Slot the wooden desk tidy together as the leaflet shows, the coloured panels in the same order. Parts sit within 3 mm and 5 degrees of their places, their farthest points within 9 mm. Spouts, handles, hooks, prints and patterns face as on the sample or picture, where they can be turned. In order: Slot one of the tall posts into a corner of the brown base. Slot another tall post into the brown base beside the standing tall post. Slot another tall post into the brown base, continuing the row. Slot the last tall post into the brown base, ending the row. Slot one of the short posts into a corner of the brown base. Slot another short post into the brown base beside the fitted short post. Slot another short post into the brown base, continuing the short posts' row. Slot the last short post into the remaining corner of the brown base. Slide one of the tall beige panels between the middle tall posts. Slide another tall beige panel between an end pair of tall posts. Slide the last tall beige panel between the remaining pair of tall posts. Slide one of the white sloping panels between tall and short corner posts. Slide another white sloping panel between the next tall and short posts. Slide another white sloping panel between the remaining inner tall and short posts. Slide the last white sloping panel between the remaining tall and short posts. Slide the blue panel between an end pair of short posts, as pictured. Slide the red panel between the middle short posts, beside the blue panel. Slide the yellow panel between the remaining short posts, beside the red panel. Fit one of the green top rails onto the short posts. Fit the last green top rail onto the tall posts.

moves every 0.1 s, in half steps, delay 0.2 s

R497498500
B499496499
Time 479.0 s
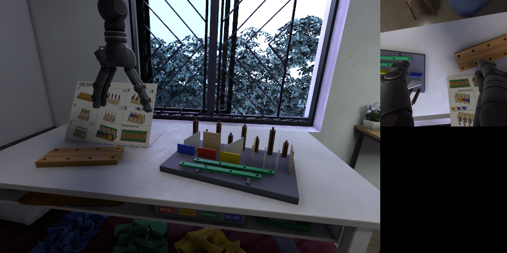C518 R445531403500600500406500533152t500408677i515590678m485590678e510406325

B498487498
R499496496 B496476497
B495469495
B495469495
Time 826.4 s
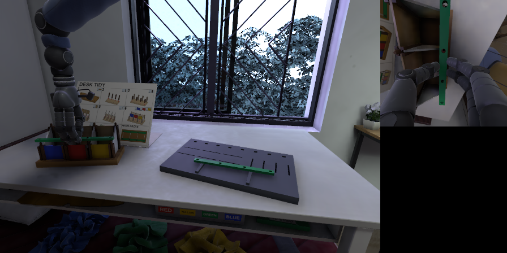C518 R398563413501600503507503400014t500480677i515516678m485517678e488434373

R499510498
R497508497
R496506498
R496506498
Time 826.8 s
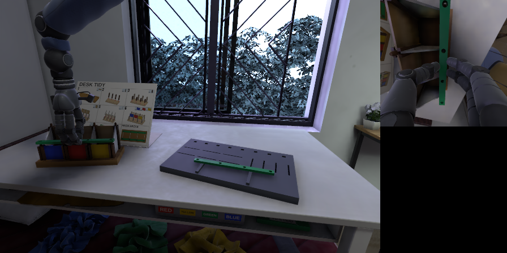C518 R398565413501600503507503400014t500480677i515516678m485517678e488435374

hold
R499500498
hold
hold
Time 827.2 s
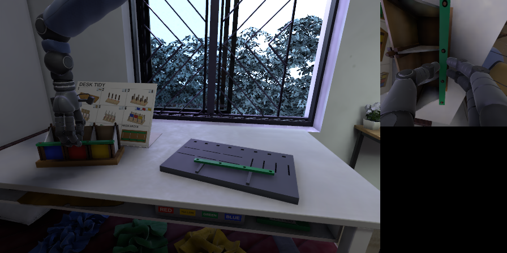C518 R398566413501600503507503400015t500479677i515516678m485518678e488436374

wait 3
Rt500503499i500497499m500499500
Rt500501500i500499500m500499500
R497496500t500498500i500502500m500502500
Rt500497500i500503500m500503500
Rt500496500i500504500m500504500
Rt500496500i500506500m500505500
hold
Rt500499499
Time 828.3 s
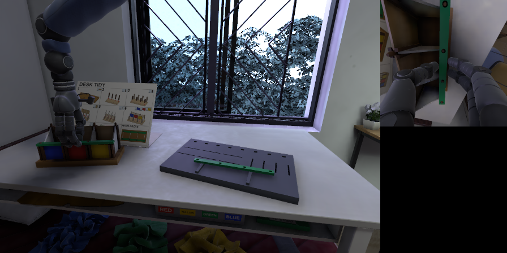C518 R398566413501600503507503400023t500475677i515520678m485521678e488436374

Ri500502500
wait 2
R497496497
R497492497
R499482498
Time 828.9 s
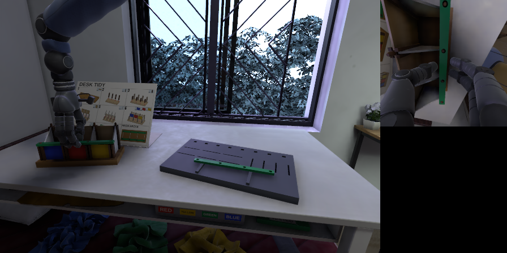C518 R398565413501600503507503400027t500474676i515524678m485524678e488436374

R504476499
R516474494503500500500
R536480490508498501500e541484462
R559488486513498502500
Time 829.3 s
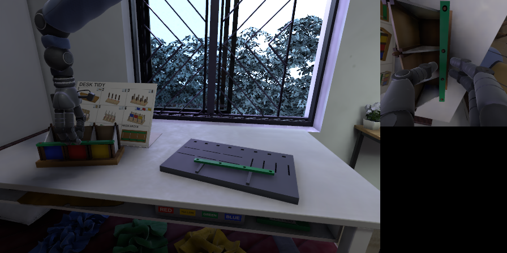C518 R399562412501600504507504400027t500474676i515524678m485524678e490434372

R572494482514498501500
R575498480514498501500
R562500483514496501500
R548502488511498501500e555510439
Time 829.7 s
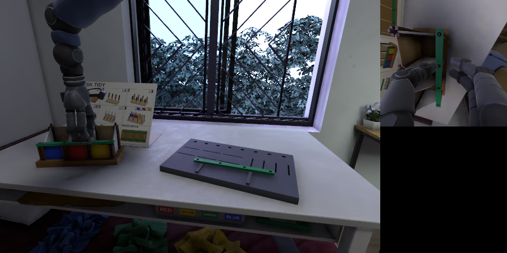C518 R414560410500599514509514401027t500474676i515524678m485524678e504433358

R530506492e532506461
R513512497503500500500
R503518497
R499514498
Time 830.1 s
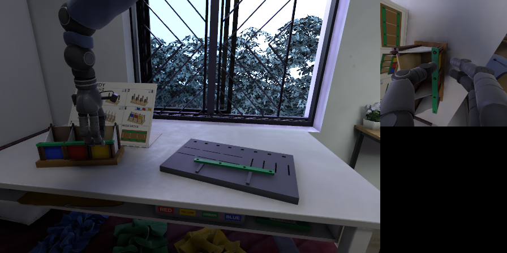C518 R421563408499598519510520402027t500474676i515524678m485524678e511434350

R497512500
R497510500
R499514498
R497514500t500500501
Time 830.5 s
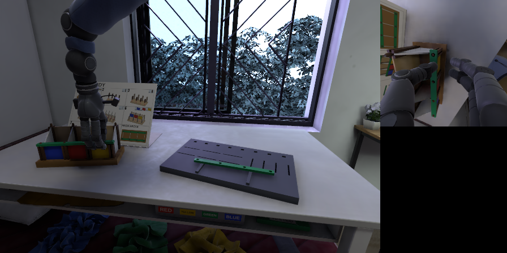C518 R421565408499598520509520402027t500475676i515524678m485524678e512437350

hold
R497514497
Rt500499502
hold
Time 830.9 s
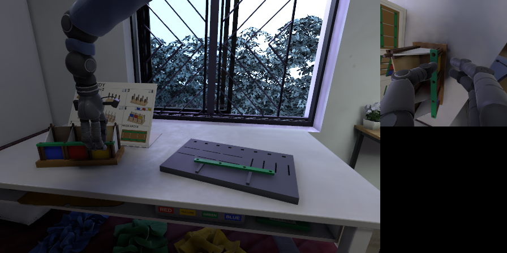C518 R421565408498598522509522403026t500475676i515524678m485524678e512437349

Rt500498502
Rt500498502
hold
hold
Rt500497502
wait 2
R497510497
R497506497t500497503
R497502500
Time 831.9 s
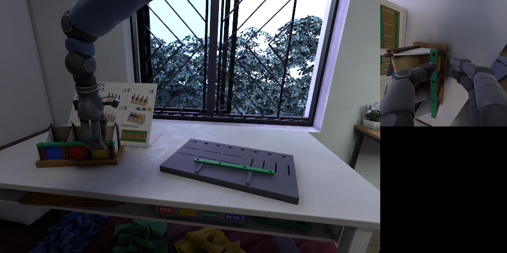C518 R421565408498598522509522403026t500475676i515524678m485524678e513437349

R497498500t500497502
R497494500
R496490498
R494482500t500499500
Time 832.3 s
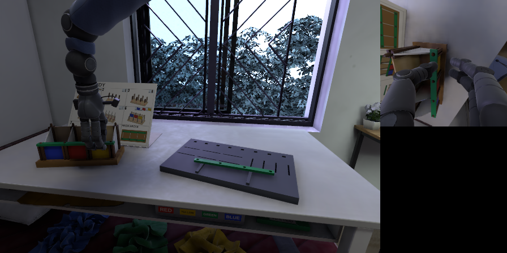C518 R421564408498598520509520403028t500473678i515524678m485524678e512437349

R490478498t500501498
R472480495t500502498
R449488494e474492534
R423494493e454496556
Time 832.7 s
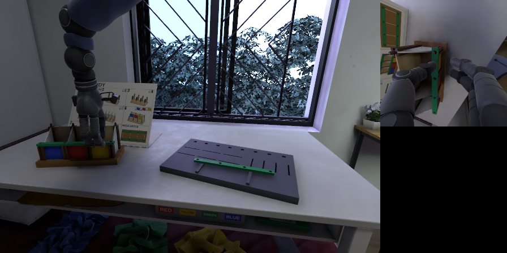C518 R418561408498598520509520402027t500474677i515524678m485524678e511435351

R403496492e438498569
R392498488e424500577
R389496488
R394496488
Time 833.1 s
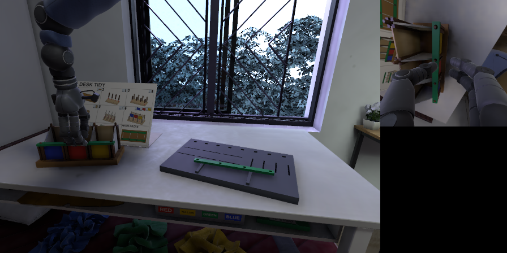C518 R401561406499598520509520402027t500474677i515524678m485524678e497433365

R406498489
R423498490
R438500493
R458508494e467508523
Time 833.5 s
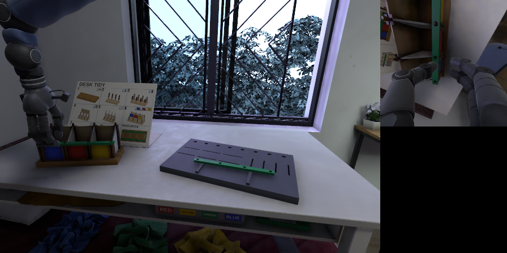C518 R380560404499598520509520402027t500474677i515524678m485524678e480434379

R475516495
R487518498
R496516498
R499514498
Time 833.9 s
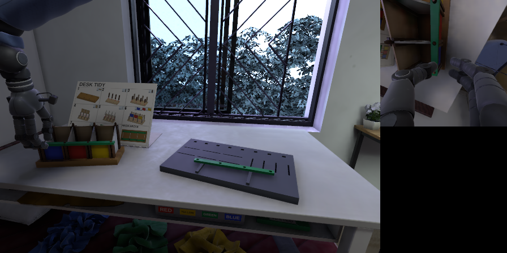C518 R375563403499598520509520402027t500474677i515524678m485524678e474436383

R497512500
R496512498
R497516500
hold
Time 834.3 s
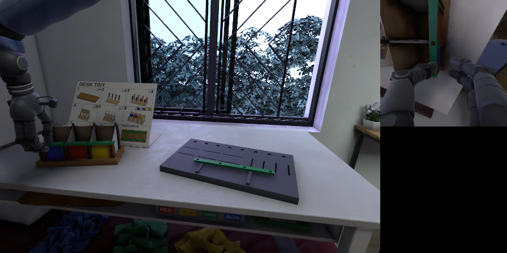C518 R375565404499598521509521403027t500474676i515524678m485524678e474438384

hold
R497514497
Rt500499502
hold
hold
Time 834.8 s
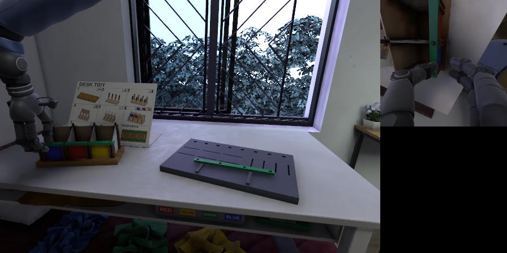C518 R375565404499598522509522403027t500475676i515524678m485524678e475438384

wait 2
R499510498t500499502
R499506498
R499500498
R497496497
R497494497
